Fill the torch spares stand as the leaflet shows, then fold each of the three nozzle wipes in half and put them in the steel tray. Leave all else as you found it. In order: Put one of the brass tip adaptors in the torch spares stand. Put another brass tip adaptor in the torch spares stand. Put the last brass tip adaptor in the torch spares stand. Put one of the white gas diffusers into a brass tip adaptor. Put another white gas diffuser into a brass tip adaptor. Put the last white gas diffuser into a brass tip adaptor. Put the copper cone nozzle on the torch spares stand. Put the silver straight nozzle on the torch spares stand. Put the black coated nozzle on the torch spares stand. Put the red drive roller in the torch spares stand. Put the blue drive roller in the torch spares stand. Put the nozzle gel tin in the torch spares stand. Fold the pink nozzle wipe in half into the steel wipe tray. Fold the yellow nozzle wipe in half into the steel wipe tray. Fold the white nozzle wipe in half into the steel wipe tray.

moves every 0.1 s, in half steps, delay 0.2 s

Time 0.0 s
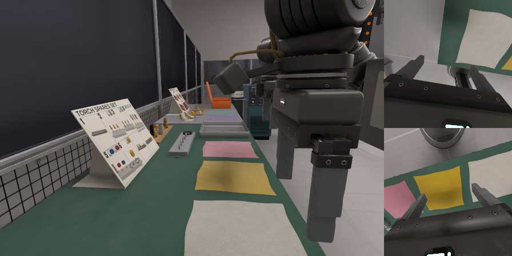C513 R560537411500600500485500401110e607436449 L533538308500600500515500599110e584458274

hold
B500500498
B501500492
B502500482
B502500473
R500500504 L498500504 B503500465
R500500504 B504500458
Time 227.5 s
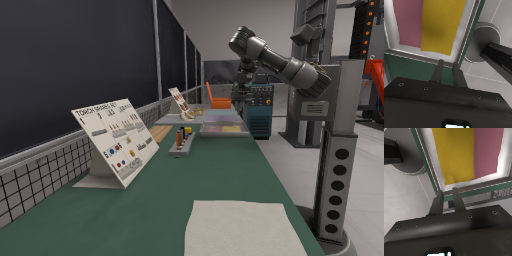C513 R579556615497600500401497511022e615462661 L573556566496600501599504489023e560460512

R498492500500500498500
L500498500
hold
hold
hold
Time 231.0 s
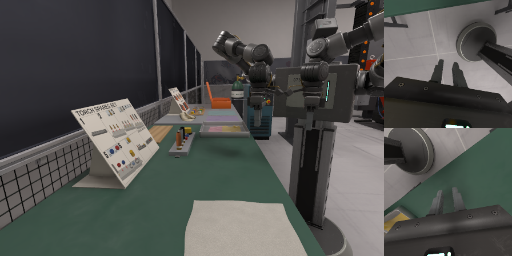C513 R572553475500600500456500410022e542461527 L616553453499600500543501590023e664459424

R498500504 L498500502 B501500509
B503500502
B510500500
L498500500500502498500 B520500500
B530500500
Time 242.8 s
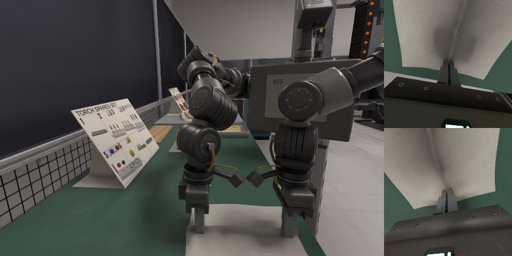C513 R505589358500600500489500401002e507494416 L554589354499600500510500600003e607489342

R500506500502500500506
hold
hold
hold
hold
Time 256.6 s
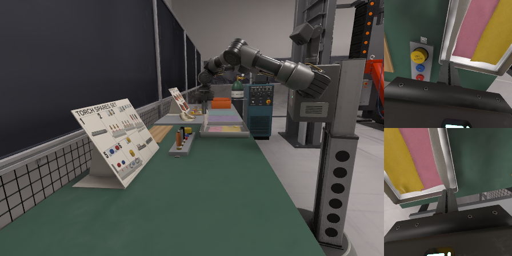C513 R523555621500600500401500511002e589479620 L518555572499600500599501489002e555471521

R516520499500500508500 L514520497500500508500e495496484
R522516497501500512500 L522516497502500510500
R526514497501500512500 L528514497503500512500
R528514497501500512500 L528516497501500512500
R526516497500500510500 L526518497500500510500
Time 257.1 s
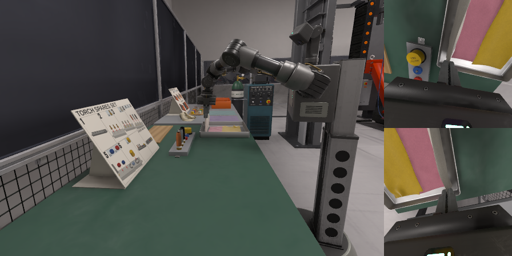C513 R526562621494600501401494511002e592478631 L521561572494600501599507489002e553472518

R524520497500500510500 L524520497500500508500
R524522497500500510500e514510541 L524520497500500508500
R524520497500500510500 L524520497500500510500
R524520499500500508500 L524522497500500510500
R524520497500500508500 L524522497500502508500
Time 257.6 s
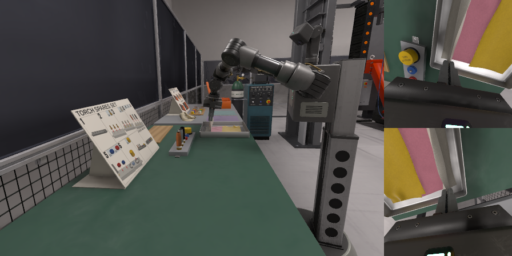C513 R532566620485599501402485511002e597477644 L527565571485599501598515490002e552472515

R524522497502500508500 L522522497502502508500
R524522497502502510500 L522520497502500510500
R524522497500500510500 L524520497500500510500
R524520497500500510500 L524522497500500510500
R524520499500500510500 L524522499500500510500e505502516
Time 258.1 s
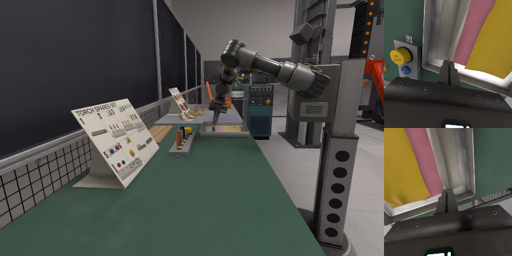C513 R539572619476597503404476511002e600480652 L533572570476597503596524489002e551474515

R524522497500500510500 L524520497500500510500
R522522497500500510500 L524520497500500510500
R524520497502500510500 L524520497500500510500
R524518497502500508500 L522518497500500510500
R524516497500500508500 L524516497500500508500
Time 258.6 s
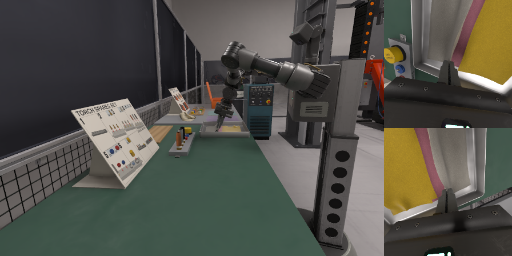C513 R545578618467594503406467510002e603483657 L540577570467594503594533489002e552475520

R524514499500500508500 L524514497502500508500
R522510499500500506500 L520512497502500506500
R516506499500500504500 L516508497500500504500
R508504498
hold
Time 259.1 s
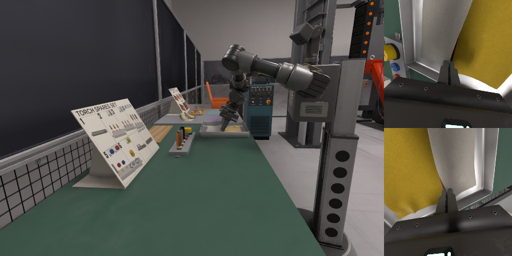C513 R551582618460592504409460510002e604485661 L545582569460592505591540490002e554477525

hold
hold
R504500500502502502500 L504500500500500502500
R506500500 L508502500500502504500
R508502500502502504500 L510502498500502504500
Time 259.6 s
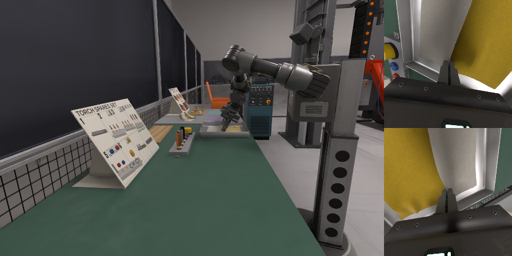C513 R552582618460591504409459510002e604485661 L546582569460591504591541490002e554478526

R510502500 L512502497500500504500
R510502500500500504500 L510502500
R508502500 L508502500500498502500
R506502500500500502500 L506502498500500502500
hold
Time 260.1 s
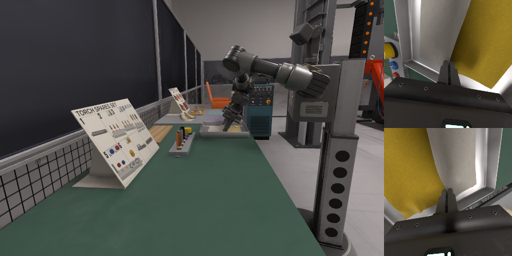C513 R554583617457590505411456511002e604486661 L549583569457590505589543490002e555478528

hold
hold
R500500500500500500518 L500500500500500500518
hold
hold
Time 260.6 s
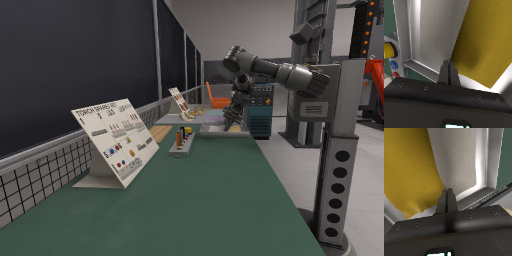C513 R555583617456590505411456511002e604486661 L549583568456590505589544490002e556478529

hold
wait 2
R504494498 L504494500
R508488498500498500500 L510488500500498500500
R514482497 L516482499500498498500
R518478499500500498500 L520480499e512476501
